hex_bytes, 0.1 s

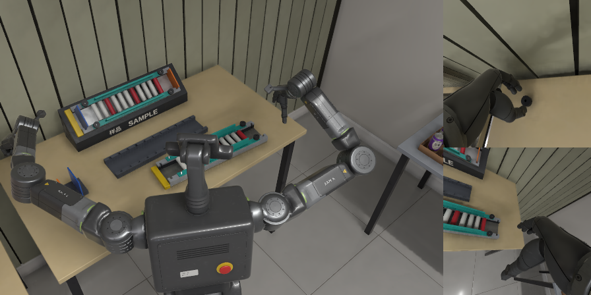R 247 993 1180, 0 100 0, -19 0 98, 96, tips 15 -12 123, 21 106 124, 4 106 125, -13 107 122, -28 104 102. L -747 1221 1139, 0 100 0, 95 0 -32, 34, tips 15 -22 124, 24 -71 126, 7 -72 125, -10 -40 66, -21 -39 60. Base. Camera 1260, 2 71 70, 100 -3 0

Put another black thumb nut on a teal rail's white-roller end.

8008008008008008000008008008008008008008008008008008008008008008008028097FE800800800A3B800800800800800800800800800800800800800800800800800800
